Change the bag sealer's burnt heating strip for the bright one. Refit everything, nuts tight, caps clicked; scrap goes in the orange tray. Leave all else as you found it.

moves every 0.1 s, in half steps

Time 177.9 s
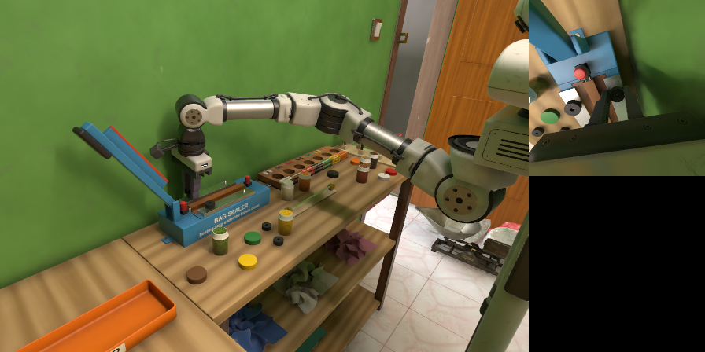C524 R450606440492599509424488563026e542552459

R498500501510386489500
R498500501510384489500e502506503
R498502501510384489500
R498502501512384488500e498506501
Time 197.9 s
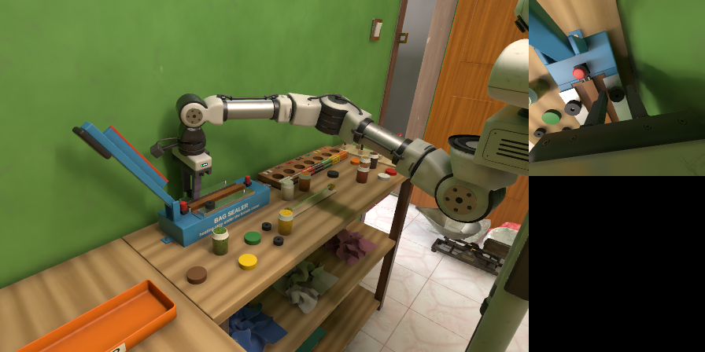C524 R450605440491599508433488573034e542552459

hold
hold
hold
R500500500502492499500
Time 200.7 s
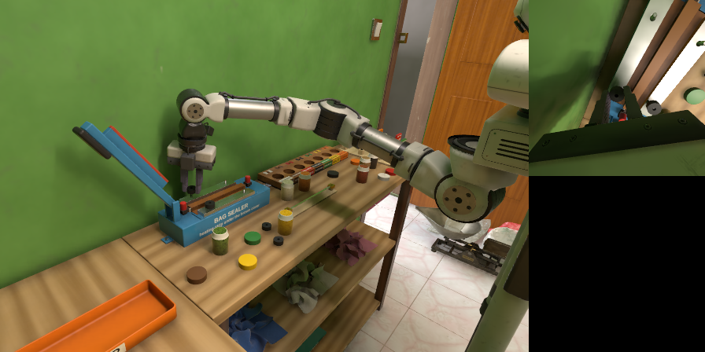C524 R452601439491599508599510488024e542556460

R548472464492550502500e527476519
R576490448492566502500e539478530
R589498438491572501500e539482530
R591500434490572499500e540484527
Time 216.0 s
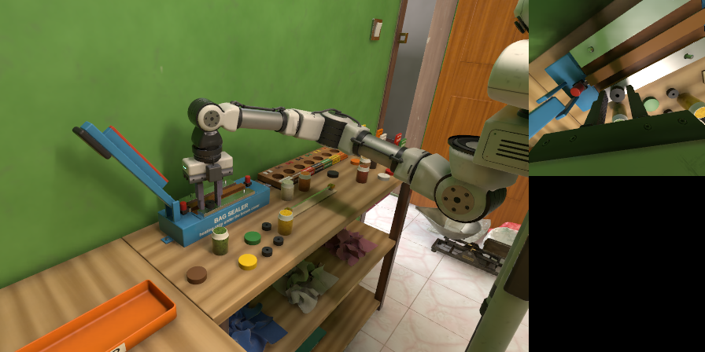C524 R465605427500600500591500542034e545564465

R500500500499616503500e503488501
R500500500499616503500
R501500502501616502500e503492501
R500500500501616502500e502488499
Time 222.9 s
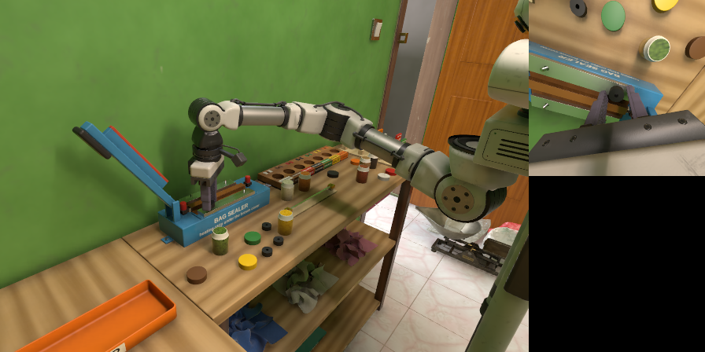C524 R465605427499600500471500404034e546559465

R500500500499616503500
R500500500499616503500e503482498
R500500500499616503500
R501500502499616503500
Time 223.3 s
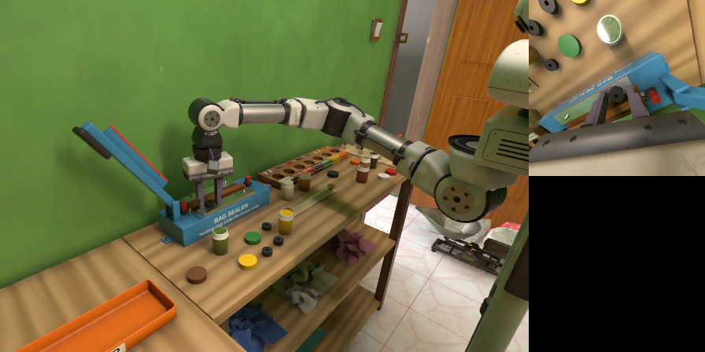C524 R465605427499600501408500461034e546555465

R500500500498614501500e502484496
R500500500500606500487
R500498500501568502500
hold
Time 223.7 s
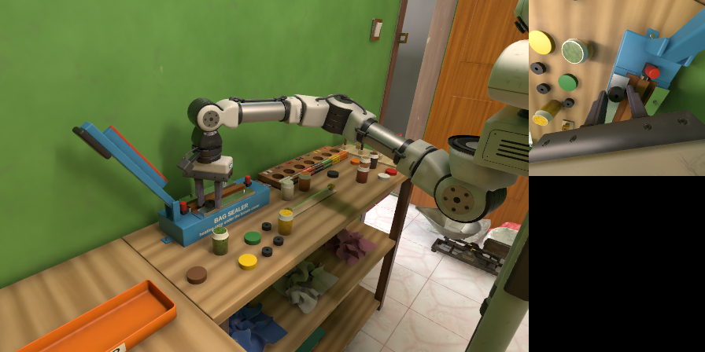C524 R465605427500600501402500520034e547553464

R500500500500504500500
hold
hold
R498500501500492500496
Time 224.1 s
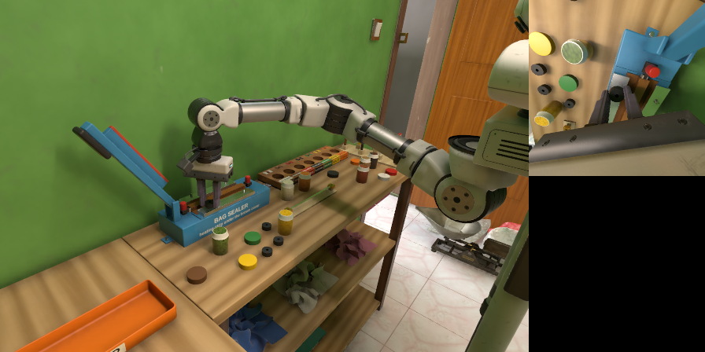C524 R465605427500600501402500522025e547553464

R498500501500450500500
R497500499499408498500e499510503
R497500499499388498500
R497500499499384498500e499512503
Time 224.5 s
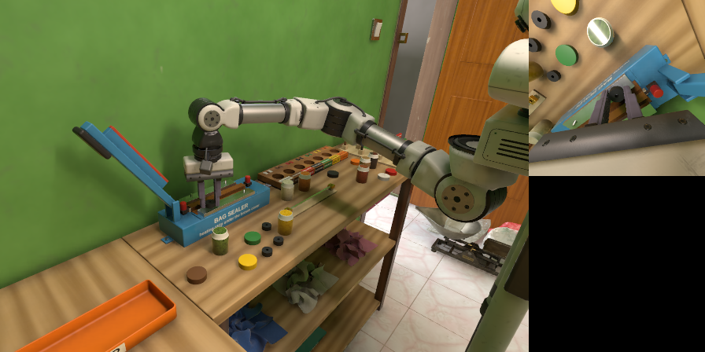C524 R465605427500600500410500457025e546555465

R498500501501382497500
R500500500501382497500
R499500498501382497500e498512501
R499500498501384497500
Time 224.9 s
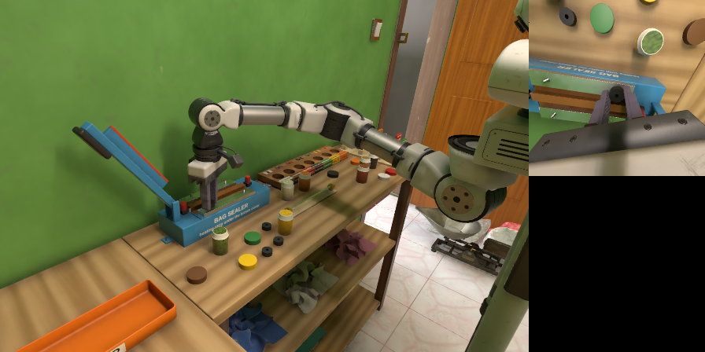C524 R465605427499600500476500403025e546558465

R499500498501384497500e497508499
R500500500501384497500
R500500500499384498500e498510501
R500500500499384498500
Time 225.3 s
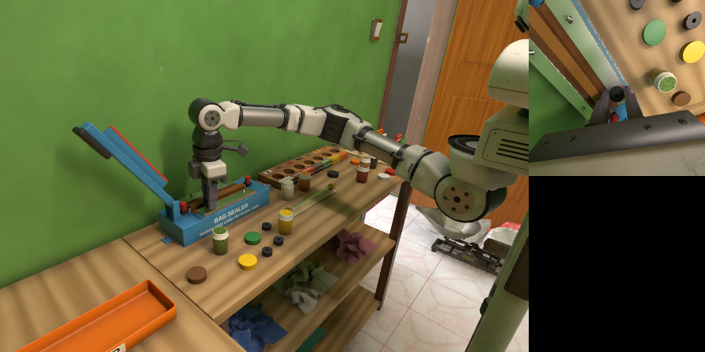C524 R465605427500600500559500419025e546561465

R500500500499386498500e497506499
R499500498501386497500
R500500500501384497500
R498500501499384498500e497506499
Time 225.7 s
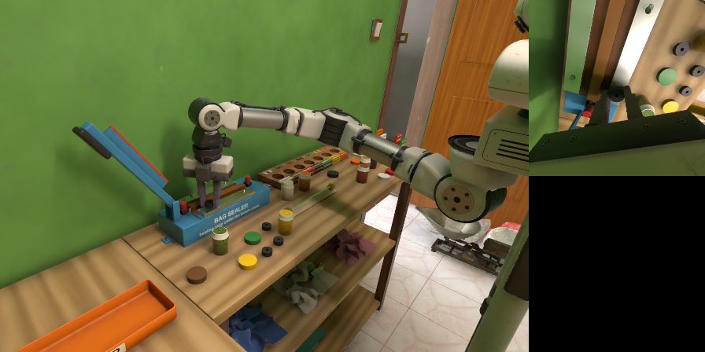C524 R465605427500600500600500492025e545563465

R498500501499384498500
R498498501501386497500
R498496501501384497500e495502496
R497494499501382497500
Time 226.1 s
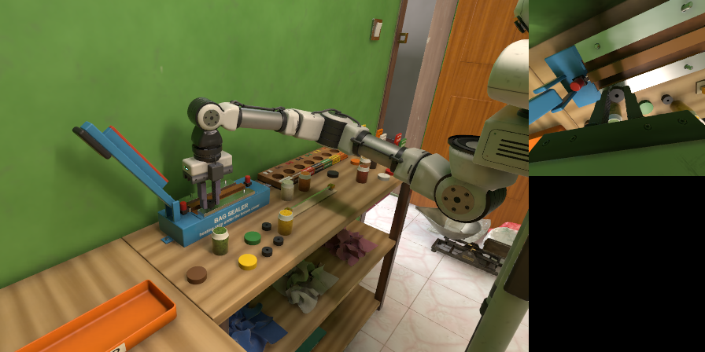C524 R465605427501600499570500572025e545564465

R499490498502382499500e495498496
R500492500500390500500
R500494500497432499500
R498498501499476498500
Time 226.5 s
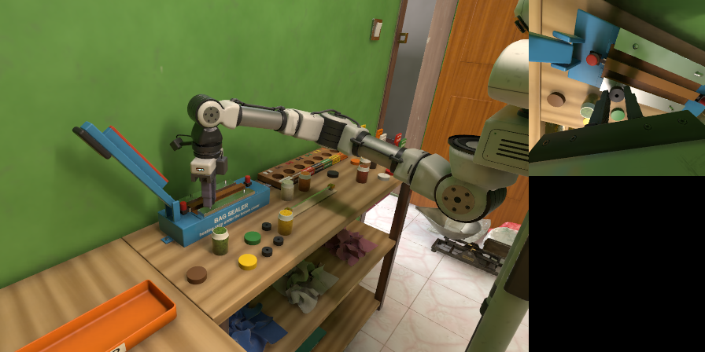C524 R465603427501600500514500599025e544565465

hold
R500502500
R500498500501504502500e507490503
R502484496501520502500e510464501
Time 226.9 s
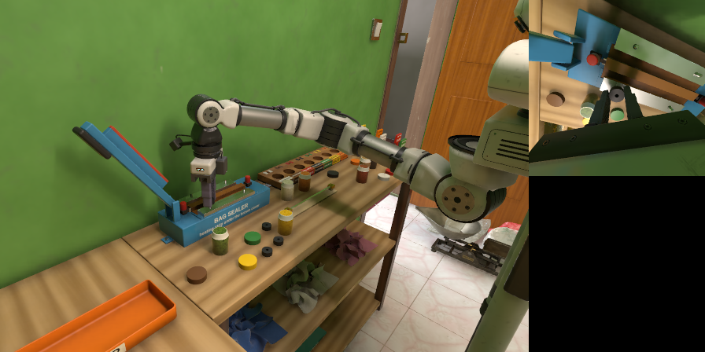C524 R465603427500600500516500599025e544564465

R506470494500544500500e511454498
R517470485498576501500e510464501
R526480477499602503500e513478506
R534490471501612502500e517480509
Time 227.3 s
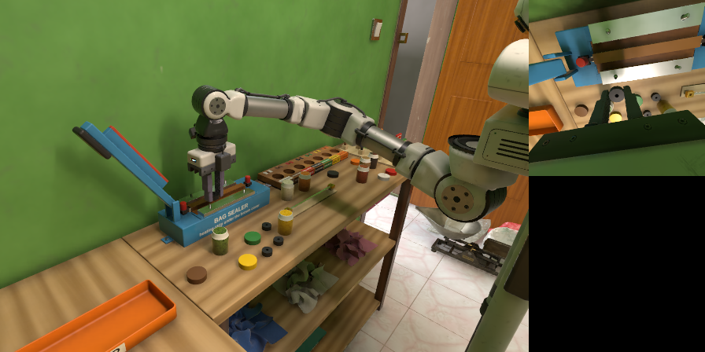C524 R469598423500600500570500571025e547556465

R538494466500614500500e519476508
R541498464498614501500e519476508
R543504463499616503500e520478509
R543516463499616503500e519478508
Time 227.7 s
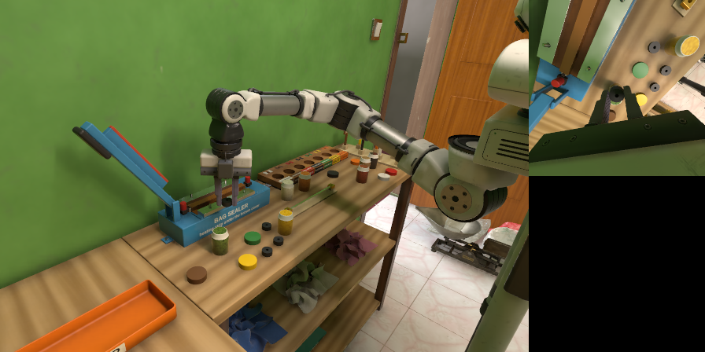C524 R478598415499600500600501492025e551551467

R541532464498612501500
R534562471498594501500
R525586476500572500500
R515590486500542500500
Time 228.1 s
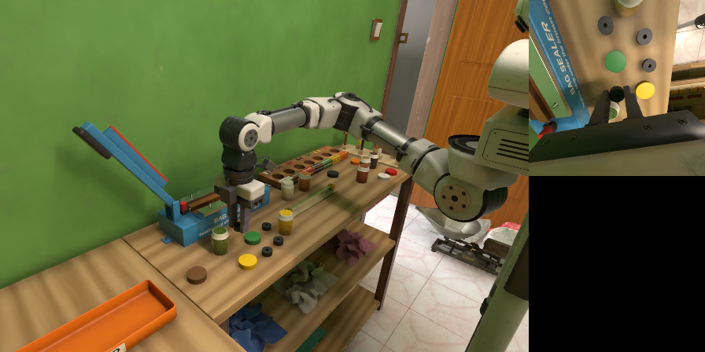C524 R485613409500600500576500435025e552552469

R507576496498516501500
R500554500
R500532500500500500500
R500514500
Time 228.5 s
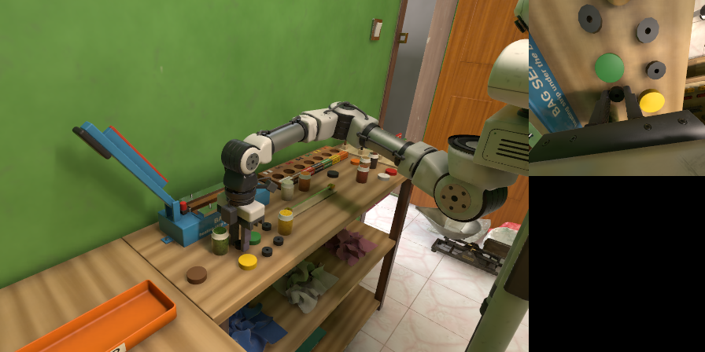C524 R485623409500600500573500432025e552559470

hold
hold
R500504500500500500510
hold
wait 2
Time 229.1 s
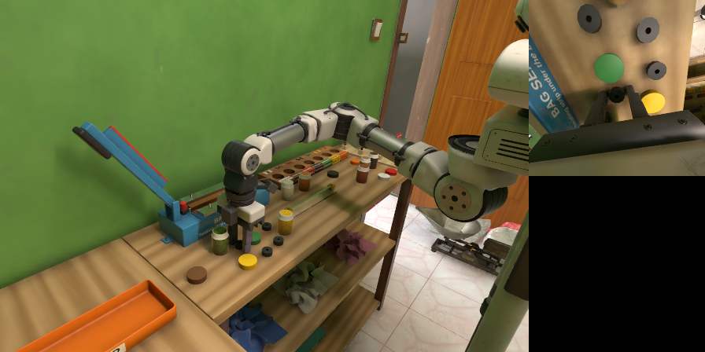C524 R485623409499600500573500432035e552559470

hold
hold
R500488500
R500470500
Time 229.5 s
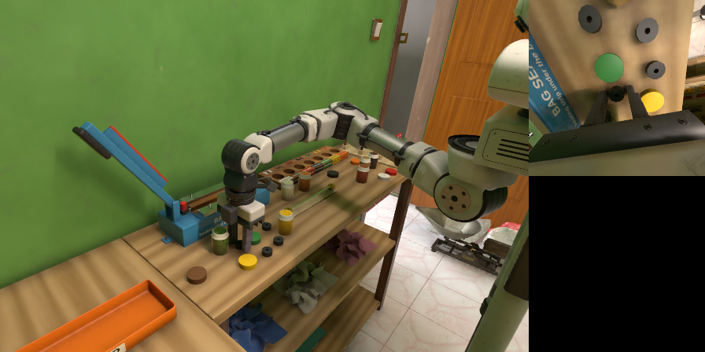C524 R485621409499600500573500432035e552559470

R498446501e504470495
R498424501e508458493
R499408503e505456490
R499402505e507456489
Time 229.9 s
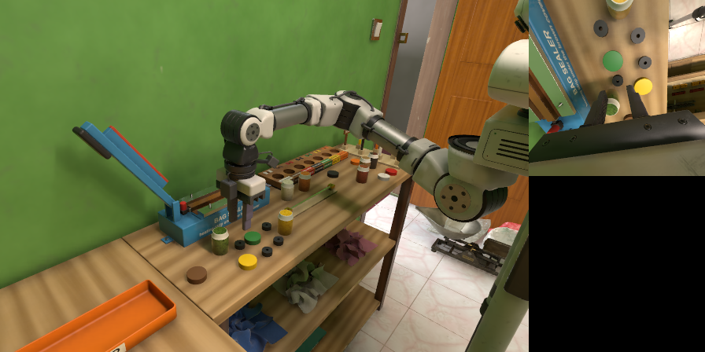C524 R485604409499600500574500432035e553551469

R490418527e511466496
R478450560e515486505
R470478586e517502513
R467494597e516510516
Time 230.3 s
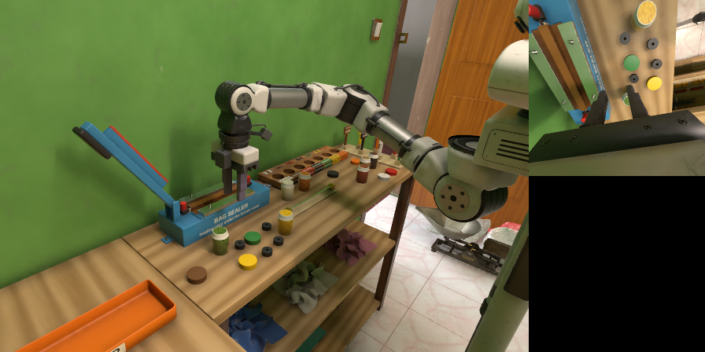C524 R480594423499600499574500432035e556547469

R468512591e511516514
R473534579e505522513
R482548555502500499500
R491552524
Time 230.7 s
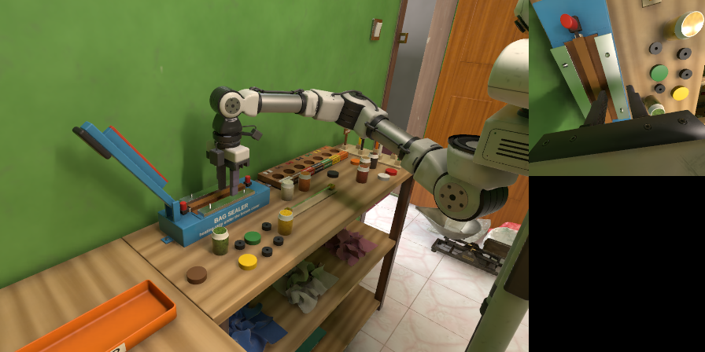C524 R475602438500600499574500432035e558552472

R498548504
R500538500
R500524500
hold
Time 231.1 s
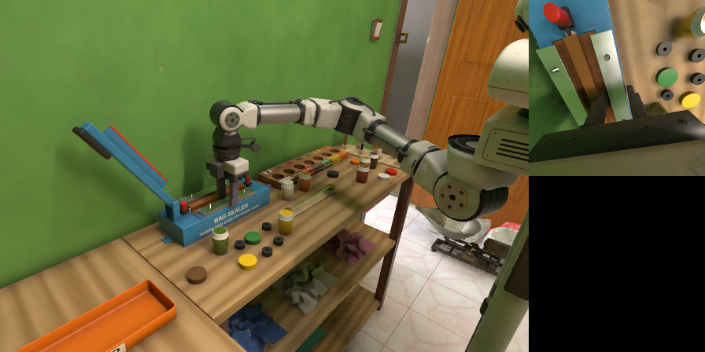C524 R475609438500600500574500432035e558557474

R500502500
R500500500500500500483
hold
hold
hold
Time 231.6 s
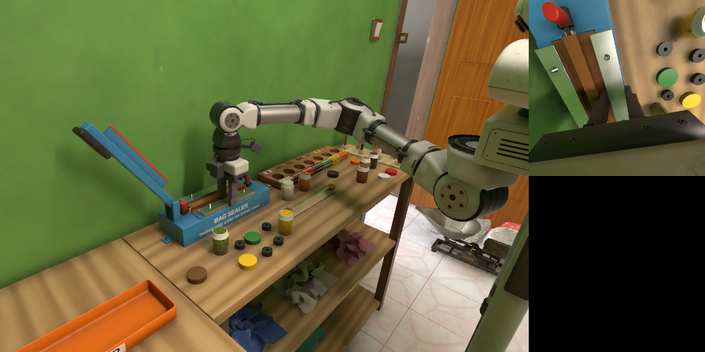C524 R475609438500600500574500432028e558557474

hold
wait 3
R500480500e502484496
R503460498
R518446491500504500500
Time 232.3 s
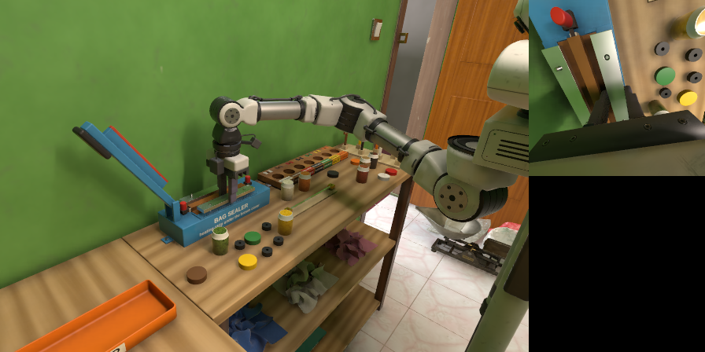C524 R475605438500600500574500432027e558554473

R534448482500510500500
R552484474500514500500e532482514
R560530471500514500500e537502522
R544572480499514498500e525526522
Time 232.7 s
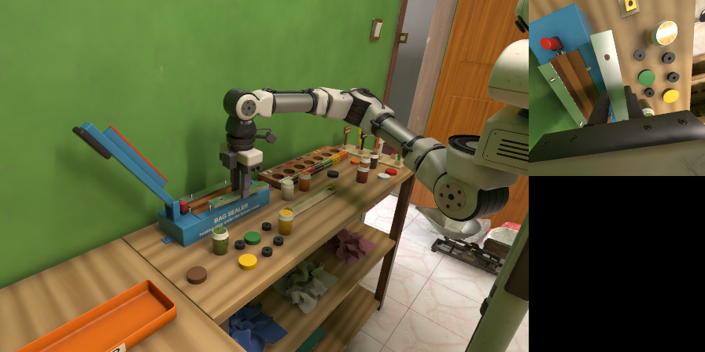C524 R485602433499600500567501426027e564551476

R523592491497512499500e509536515
R510588497498510501500
R502570499500508500500
R500546500
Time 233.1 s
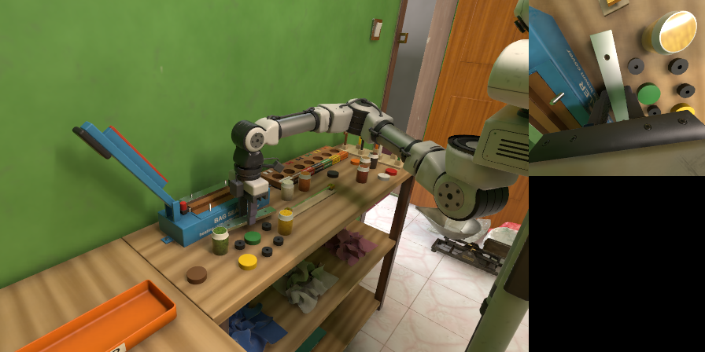C524 R489620432500600499561500421027e565559479

R500528500
R500512500
hold
hold
R500502500501500502510
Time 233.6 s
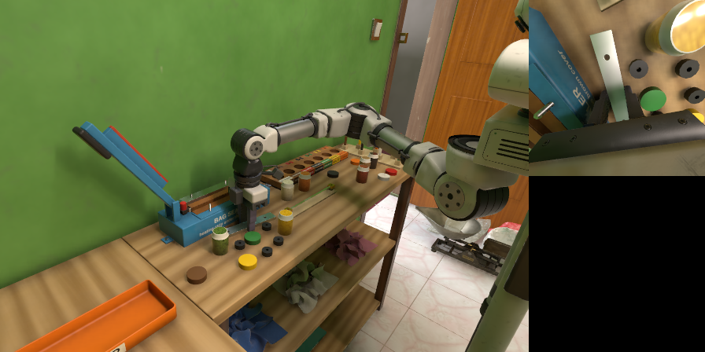C524 R488623432500600500561500421027e565561479

R500502500501500502507
hold
hold
hold
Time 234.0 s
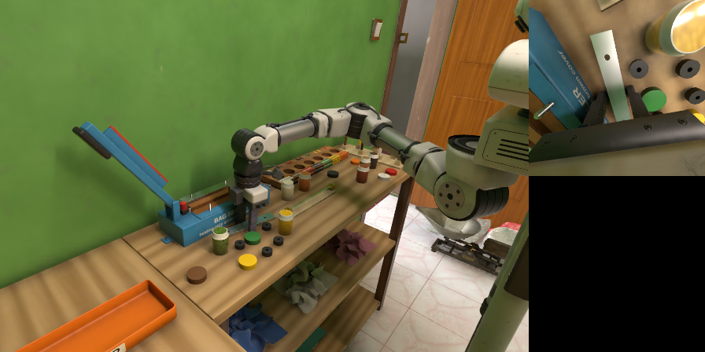C524 R489623432500600500561500421034e565561479

hold
R500492500
R500474500e500480496
R500450500e501472495
